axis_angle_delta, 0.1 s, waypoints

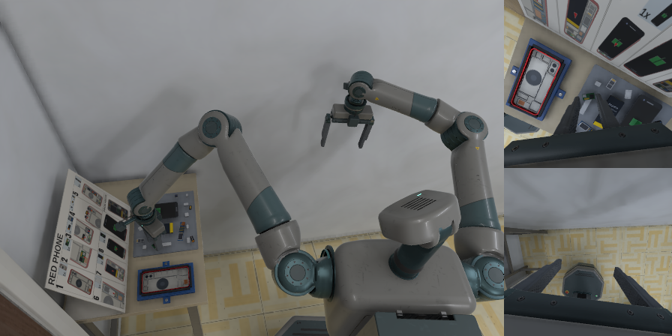R 618 23 289, 0 0 -100, 0 -100 0, 128. L 316 689 45, 0 0 -100, 68 74 0, 38. Base. Camera -321 378 1225, 65 -2 -76, 2 -100 4

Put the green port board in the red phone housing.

right position: 0.0 0.0 0.0; rotation: 0.73 -0.68 -0.04 0.1
left position: 0.0 0.0 -0.4
base: 0.0 0.0 0.0
